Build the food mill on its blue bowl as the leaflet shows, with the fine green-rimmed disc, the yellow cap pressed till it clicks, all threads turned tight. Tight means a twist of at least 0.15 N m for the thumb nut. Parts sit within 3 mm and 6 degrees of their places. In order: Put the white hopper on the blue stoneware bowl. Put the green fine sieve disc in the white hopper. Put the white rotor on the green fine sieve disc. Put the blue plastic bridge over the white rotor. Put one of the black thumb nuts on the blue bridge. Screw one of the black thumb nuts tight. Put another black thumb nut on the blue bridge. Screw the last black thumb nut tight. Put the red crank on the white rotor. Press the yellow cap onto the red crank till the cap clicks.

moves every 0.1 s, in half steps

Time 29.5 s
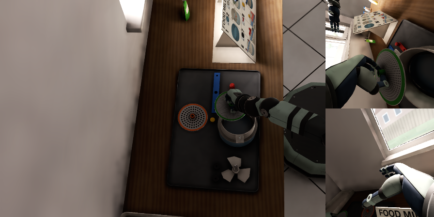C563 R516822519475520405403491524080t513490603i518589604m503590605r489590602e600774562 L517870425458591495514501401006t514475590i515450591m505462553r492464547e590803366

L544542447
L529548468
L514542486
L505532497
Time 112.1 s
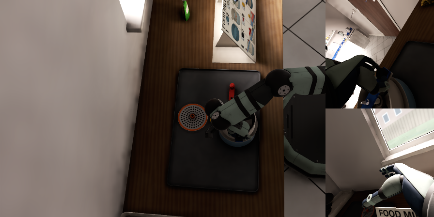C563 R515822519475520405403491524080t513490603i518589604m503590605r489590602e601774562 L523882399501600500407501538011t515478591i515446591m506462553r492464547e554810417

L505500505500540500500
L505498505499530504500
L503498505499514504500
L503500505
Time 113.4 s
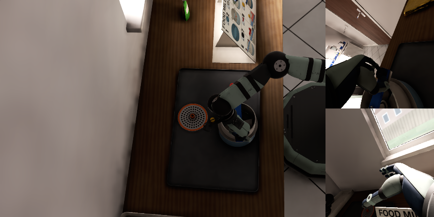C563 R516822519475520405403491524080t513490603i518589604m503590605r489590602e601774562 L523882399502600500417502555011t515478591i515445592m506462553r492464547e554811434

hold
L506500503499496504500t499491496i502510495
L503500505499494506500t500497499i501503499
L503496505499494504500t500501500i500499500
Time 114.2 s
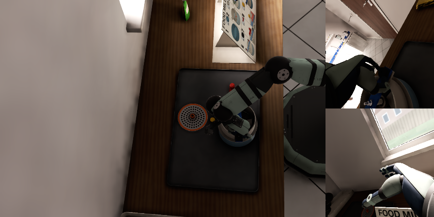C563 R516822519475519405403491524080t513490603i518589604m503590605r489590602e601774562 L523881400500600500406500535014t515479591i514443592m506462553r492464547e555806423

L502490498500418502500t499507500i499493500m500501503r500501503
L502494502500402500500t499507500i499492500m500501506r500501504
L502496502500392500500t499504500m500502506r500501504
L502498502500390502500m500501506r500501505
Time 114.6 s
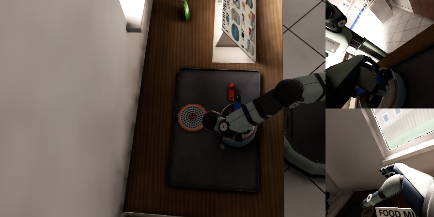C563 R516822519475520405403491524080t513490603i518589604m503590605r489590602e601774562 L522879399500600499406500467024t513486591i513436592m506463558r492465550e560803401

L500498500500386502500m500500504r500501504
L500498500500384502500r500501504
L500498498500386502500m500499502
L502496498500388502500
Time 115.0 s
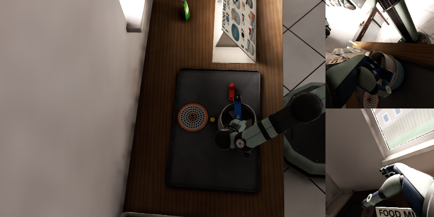C563 R516822519475520405403491524080t513490603i518589604m503590605r489590602e601774562 L522879399500600499462499407024t513486591i513435592m506463562r492466555e571796387

L502496498502386502500e572458449
L502498498502388502500
L503498496500388502500
L501498496500384502500
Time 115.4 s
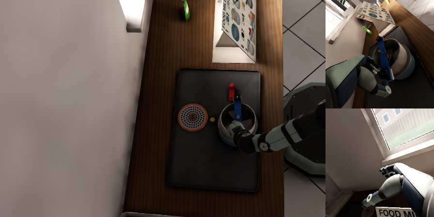C563 R516822519475520405403491524080t513490603i518589604m503590605r489590602e600774562 L522879399501600500544500410025t513486591i513435592m506463562r492466555e586787378

L502498498500386502500e550470491
L502498498500388500500
L502496498500388502500
L502496498498392502500
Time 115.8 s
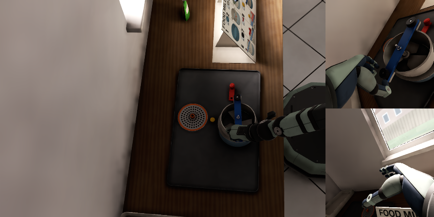C563 R516822519475520405403491524080t513490603i518589604m503590605r489590602e600774562 L522880398501600501597499474025t513486591i513435592m506463562r492466555e594780379

L502498500498398502500
L502498502500402502500
L502498502500404502500
L502498502500404502500
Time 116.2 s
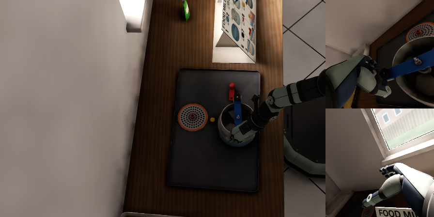C563 R515822519475520405403491524080t513490603i518589604m503590605r489590602e600774562 L523879398501600500589499545025t513486591i513435592m506463562r492466555e584774399

L502500502500396502500
L502500500500388502500
L502500500500386502500e444540567
L502498502500386502500
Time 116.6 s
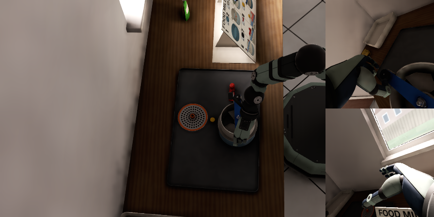C563 R516822519475520405403491524080t513490603i518589604m503590605r489590602e600774562 L523879398500600500529500596025t513486591i513435592m506463562r492466555e572778418

L504500501500386500500
L504500501500386500500
L502500502500386500500
L504500503500388500500e455580534
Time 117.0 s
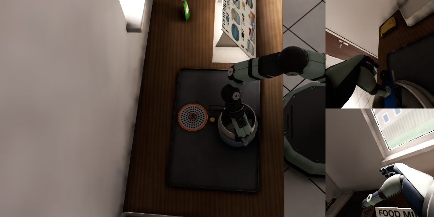C563 R516822519475520405403491524080t513490603i518589604m503590605r489590602e600774562 L523879399500600499448501585025t513486591i513435592m506463562r492466555e562791425

L504500503500386502500e461584535
L502498502500388502500
L502500502502386502500e472580500
L499502504502388502500e485544462
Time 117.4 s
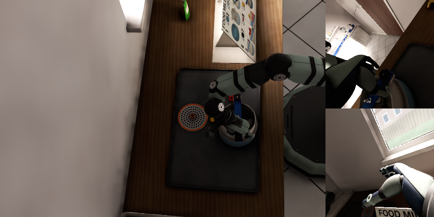C563 R515822519475520405403491524080t513490603i518589604m503590605r489590602e601774562 L522879399499600499401500517025t513486591i513435592m506463562r492466555e555808429

L504500501502386500500e496514427
L504498499502394502500e507498408
L502498498502410502500e512496411
L502498500502434500500e514498429
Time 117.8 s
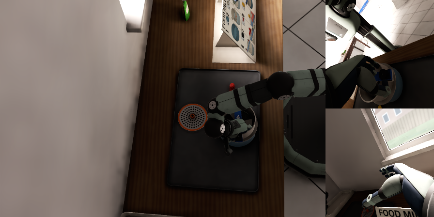C563 R516822519475520405403491524080t513490603i518589604m503590605r489590602e601774562 L522880399500600499418500443025t513486591i513435592m506463562r492466555e556808412

L502496500500464500500
hold
hold
L504500503
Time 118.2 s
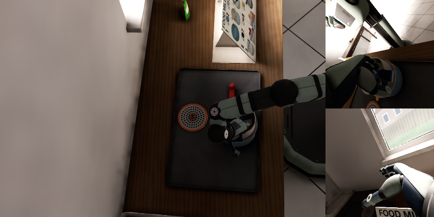C563 R516822519475520405403491524080t513490603i518589604m503590605r489590602e601774562 L522879399501600499428500431025t513486591i513435592m506463562r492466555e557808407

hold
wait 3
L504500501
hold
L504500501
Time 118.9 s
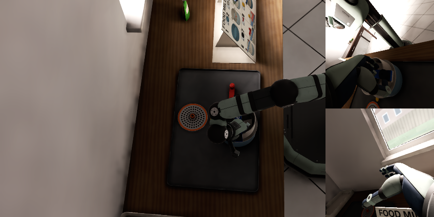C563 R516822519475520405403491524080t513490603i518589604m503590605r489590602e601774562 L522880399501600499427500431025t513486591i513435592m506463562r492466555e557808407

hold
hold
L502504500t500498500i500503500
L502508498t501495500i501505500
L502510498i501505500
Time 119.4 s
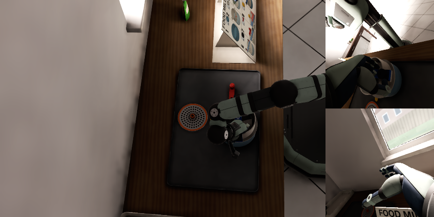C563 R516822519475520405403491524080t513490603i518589604m503590605r489590602e601774562 L522881399501600499427500431020t513484591i514438592m506463562r492466555e557809407

L504506501i501505500
L504504503i500505500
L504500503502502500500t500499500i500505500
Lt500498500i500506500
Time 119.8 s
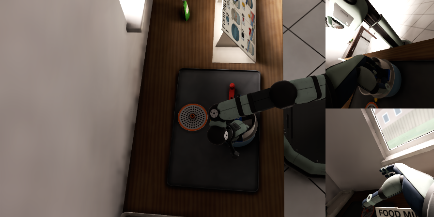C563 R516822519475520405403491524080t513490603i518589604m503590605r489590602e601774562 L522882399501600500427501432015t514481591i514443592m506463562r492466555e556810406

L504498501500506500500t500497500i500500499
L504498501500524500500t500496499i500499499
L504498501500546500500t500499499i501503498
L504498501500568500500t500495498i501509497m500500498r500500498
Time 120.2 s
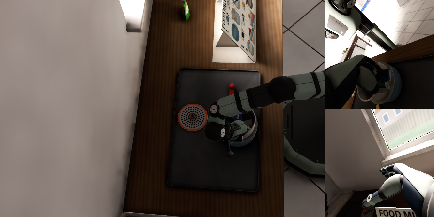C563 R515822519475520405403491524080t513490603i518589604m503590605r489590602e601774562 L522882399501600500413501451012t514479590i515445591m506463562r492466555e556808410

L504498503500584500500t501492497i502512496m500500497
L504498501500598500500t500492497i501509497r500500497
L504498501500606500500t500494498i501507498m500500497
L504498499500612500500t499492497i501508497m500500497r500500498
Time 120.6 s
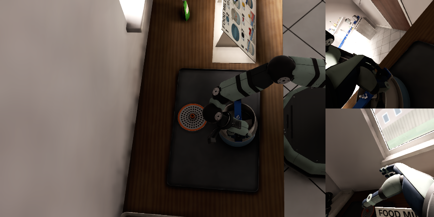C563 R515822519475520405403491524080t513490603i518589604m503590605r489590602e601774562 L522882399500600500403500523011t516478591i515446592m506463559r492466552e557802425

L506498499500614500500t499491496i502509495r500500498
L504498499500616500500t499490496i502511495m500500497r500500498
L505498497500614500500t499489495i502512494r500500498
L503498496500612500500i502513493m500500498r500500498
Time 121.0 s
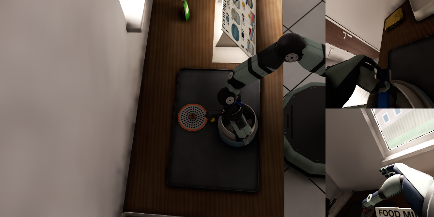C563 R516822519475520405403491524080t513490603i518589604m503590605r489590602e601774562 L523882399500600500453500588011t515478591i514446592m506463556r492466550e564790437

L503498496500614500500m500500498r500499498
L502498498500614500500m500500498r500499498
L502498498500614500500e537460511
L502498498502612500500
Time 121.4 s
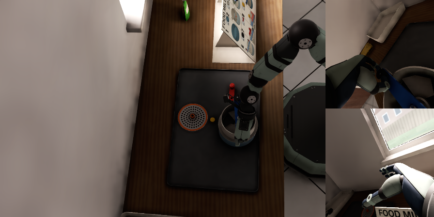C563 R516822519475520405403491524080t513490603i518589604m503590605r489590602e601774562 L523882398501600500535500594011t515478591i514446592m506463554r492465548e573780442

L500498498502612500500m500499499r500499499
L501498496502608502500
L501498496500604502500
L500498498500600500500
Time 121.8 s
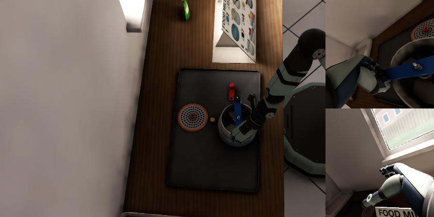C563 R516822519475520405403491524080t513490603i518589604m503590605r489590602e601774562 L523882398501600500591499542011t515478591i514446592m506462553r492464547e577774428

L498496498500600500500
L498498498502602500500
L498498500502608500500
L498498500502614500500
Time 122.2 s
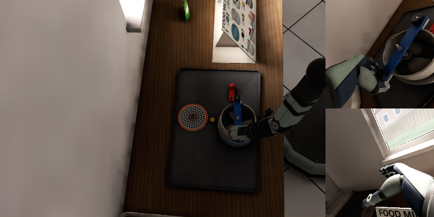C563 R516822519475520405403491524080t513490603i518589604m503590605r489590602e601774562 L522882399501600500594499466011t515478591i514446592m506462553r492464547e579775404

L500498502500616500500
L500498502500616500500
L501498504500618500500
L503498505502616500500
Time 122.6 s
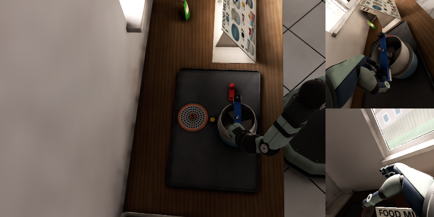C563 R515822519475520405403491524080t513490603i518589604m503590605r489590602e600774562 L522882399500600500536500407011t515478591i514446592m506462553r492464547e574786393

L503500505500614498500
L504500503500614498500
L505500505500616500500
L505500505500612500500
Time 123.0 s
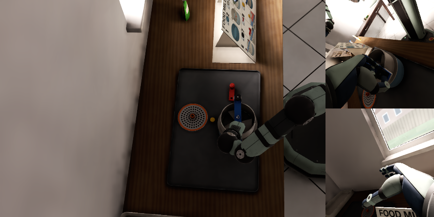C563 R515822518475520405403491524080t513490603i518589604m503590605r489590602e601774562 L522882399500600500453500412011t515478591i514446592m506462553r492464547e566803389

L505500505500614500500
L505500505500614500500
L507500505498612500500e467512560
L507502505498612498500e468480588
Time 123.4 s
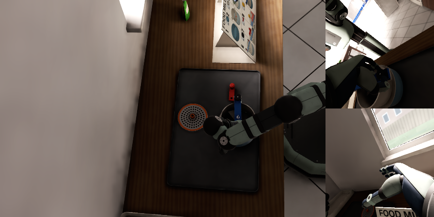C563 R515822519475520405403491524080t513490603i518589604m503590605r489590602e601774562 L522882398499600500403499475011t516478591i515446592m506462553r492464547e559813395

L507502505498612498500e469478611
L507502505500598498500e474490616
L509502505500570498500e484492619
L508500503500548498500e492496616
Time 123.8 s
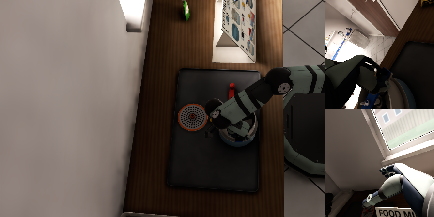C563 R515822519475520405403491524080t513490603i518589604m503590605r489590602e601774562 L523882398501600500408501538011t517478591i515446591m506462553r492464547e554809418

L506498503500538502500t496489495e499506609
L506498503500524502500
hold
L504500503
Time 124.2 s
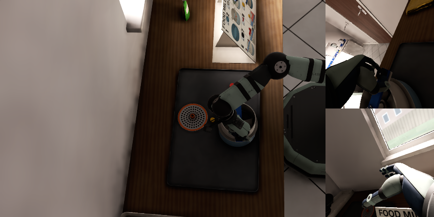C563 R516822519475520405403491524080t513490603i518589604m503590605r489590602e601774562 L523882398501600500415501552011t516478591i515446592m506462553r492464547e554810433

hold
hold
L506498503500500500500
hold
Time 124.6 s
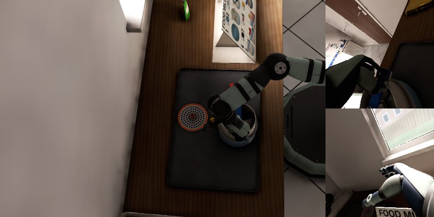C563 R516822519475520405403491524080t513490603i518589604m503590605r489590602e601774562 L523882398502600500415501553011t515478591i514446592m506462553r492464547e554810433

hold
hold
L503500505499496504500t498490497i503512494
L503500505499494504500t499495498i501506498
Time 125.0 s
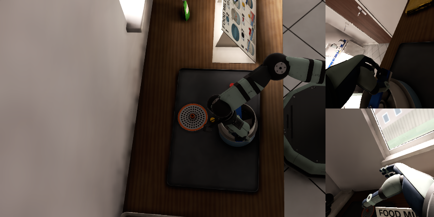C563 R516822519475520405403491524080t513490603i518589604m503590605r489590602e601774562 L522882398501600500415501552011t515478591i515446592m506462553r492464547e554810433

L505498505499492504500t500501500i500500501
L505494505499488504500i499499500e502484482
L506492503498470502500
L504488501498450502500t500501500i500499499
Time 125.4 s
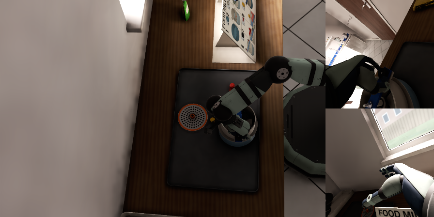C563 R516822519475520405403491524080t513490603i518589604m503590605r489590602e601774562 L523881399501600500408501539014t515479591i515444592m506462553r492464547e555807428

L500488498500430502500t499502500i499498499
L502488498500412502500t499506499i499493499m500500501r500500501
L502492500500398502500t498508501i498491500m500501505r500501504
L501496504500394500500t499506500i499493500
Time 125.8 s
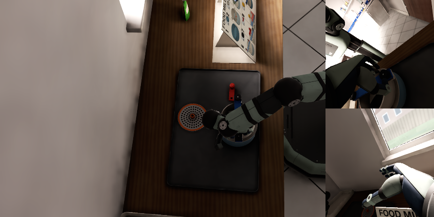C563 R516822519475520405403491524080t513490603i518589604m503590605r489590602e601774562 L522879399500600500404500473023t514485591i513437592m506463555r492465549e559803405

L501498504500392500500m500500505r500501505
L502498500500388502500m500500505r500501504
L500498498500390502500t499500499r500501504
L500498498500390502500m500501503
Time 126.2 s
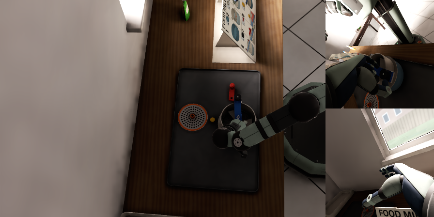C563 R516822519475520405403491524080t513490603i518589604m503590605r489590602e601774562 L522879399500600500454500411025t513487591i513435592m506463561r492466554e568799389

L500498498500388502500
L502496498500390502500e569460451
L502496498500390502500
L503498496500388502500
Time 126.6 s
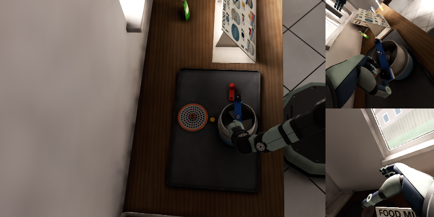C563 R516822519475520405403491524080t513490603i518589604m503590605r489590602e601774562 L522879399501600500534500406025t513487590i513435592m506464562r492466555e583790379

L503498496500388502500
L502498498500390502500
L502496498500390502500
L502496498500392502500
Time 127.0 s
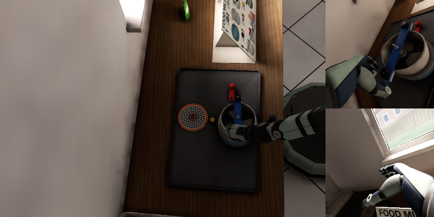C563 R516822519475520405403491524080t513490603i518589604m503590605r489590602e601774562 L522879398501600501592499461025t513487590i513435592m506464562r492466555e594782377

L502498500500396502500
L502498500500396502500
L502498500500400502500
L502498502500404502500
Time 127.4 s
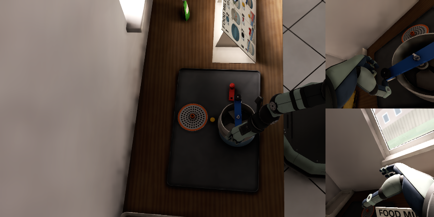C563 R516822519475520405403491524080t513490603i518589604m503590605r489590602e601774562 L522879398501600501597499526025t513487590i513435592m506464562r492466555e588775391

L502498502500400502500
L502498502500394502500
L502498502500388500500e438526594
L502500500500388500500
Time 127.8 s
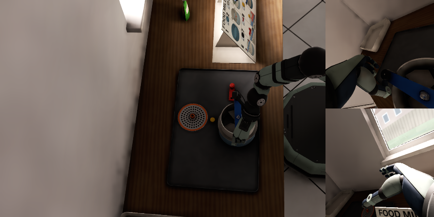C563 R516822519475520405403491524080t513490603i518589604m503590605r489590602e601774562 L523879398500600500543500590025t513487590i513435592m506464562r492466555e576776414

L502500500500390502500
L504500501500388502500
L504500503500388500500
L502500502500388500500
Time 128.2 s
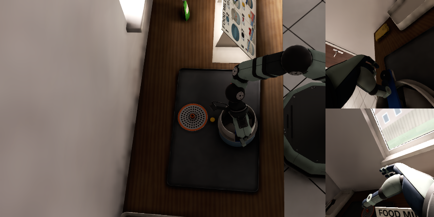C563 R516822519475520405403491524080t513490603i518589604m503590605r489590602e601774562 L523879399500600500462500592025t513487590i513435592m506464562r492466555e565786423

L502500502500398500500
L504500503500416500500e467562532
L504500503500444500500
L504498501500476500500
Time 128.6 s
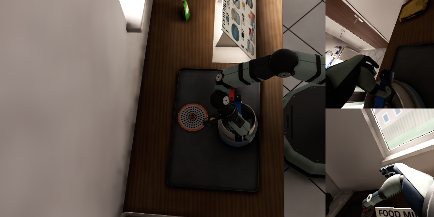C563 R515822519475520405403491524080t513490603i518589604m503590605r489590602e601774562 L523879399500600499420500560025t513487590i513435592m506464562r492466555e558798428

hold
hold
hold
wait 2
L502500498
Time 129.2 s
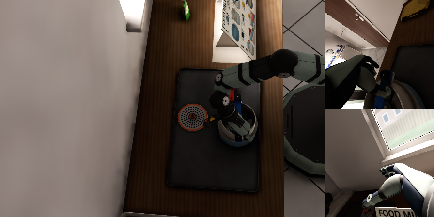C563 R516822519475520405403491524080t513490603i518589604m503590605r489590602e601774562 L523879399500600500420500560025t513487590i513435592m506464562r492466555e558799428

L503498496
hold
hold
hold
L504508503t501497500i501504500
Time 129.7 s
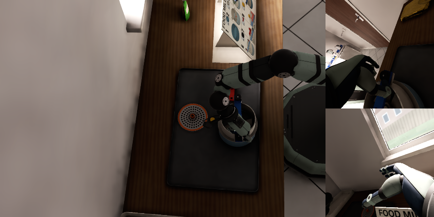C563 R516822519475520405403491524080t513490603i518589604m503590605r489590602e601774562 L523879399500600500420500560025t513487590i513435592m506464562r492466555e558799428

L503516505t501496500i501505500
L503518505i501505500
L502512500t500497500i500505500
L502506498i500505500
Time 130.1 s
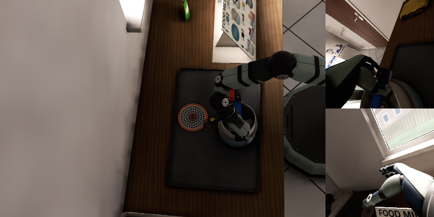C563 R516822519475520405403491524080t513490603i518589604m503590605r489590602e601774562 L523882399500600500420500560018t514483590i514441592m506464562r492466555e557801428

Lt500498500i500505500
L504500501500502500500t501497500i501505500
L504498501500508500500t501496500i501505500
L502498500500526500500t501496500i500500499
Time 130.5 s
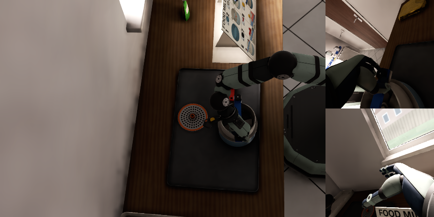C563 R516822519475520405403491524080t513490603i518589604m503590605r489590602e601774562 L523882399500600499423501564013t514480591i515446592m506464562r492466555e557800428

L502500498502544500500t500499500i500501499
L505500497500564500500t500495498i501507497m500500499r500500499
L505498497500582500500t500489496i503514494m500500497r500500498
L504498499500594500500t501484493i504517491e537442497
